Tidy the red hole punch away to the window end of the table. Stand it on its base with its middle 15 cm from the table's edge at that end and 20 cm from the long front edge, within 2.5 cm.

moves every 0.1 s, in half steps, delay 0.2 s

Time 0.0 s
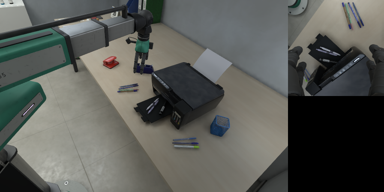C544 R509629449500600500519500598126t518426647i518574647m482574647r482426647e493568430

hold
R493500512500502500500
R481500531500504500500
R466500558500506500500
R450500581500508500500
R442500597500512500500
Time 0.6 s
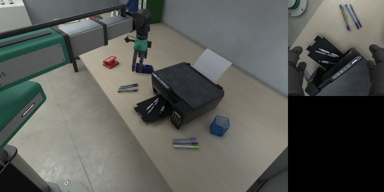C544 R505629456500600500522500598126t518426647i518574647m482574647r482426647e489568437

R436500606500512500500
R433500609500512500500
R433500609502512501500
R435500610502512501500
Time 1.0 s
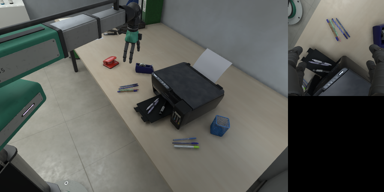C544 R491629479500600499531501595126t518426647i518574647m482574647r482426647e478568458

R436500608502514501500
R436500608500514500500
R436500608500512500500
R433500609502512501500
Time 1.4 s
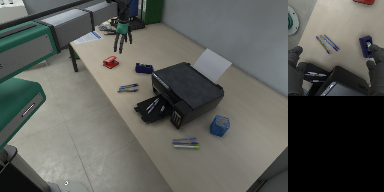C544 R476629504500600499541500591126t518426647i518574647m482574647r482426647e466568481

R433500609502512501500
R436500608502512501500
R435500610500512500500
R438500602500512500500
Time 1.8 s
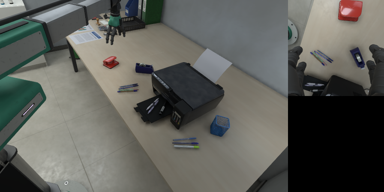C544 R462629528500600500549500587126t518426647i518574647m482574647r482426647e453568504

R443500594502510501500
R457500571502508501500
R470500548500506500500
R483500526
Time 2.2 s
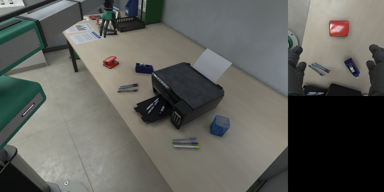C544 R449629548501600500556500583126t518426647i518574647m482574647r482426647e443568524

hold
R500500500
hold
hold
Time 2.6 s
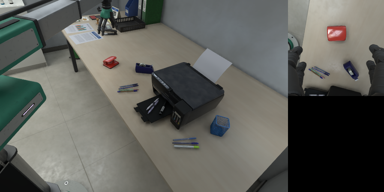C544 R447629552501600500557500582126t518426647i518574647m482574647r482426647e441568528

R500504500
R500512500e503512499
R500522500e503522499
R502532501e503532499
R500542500e503538499
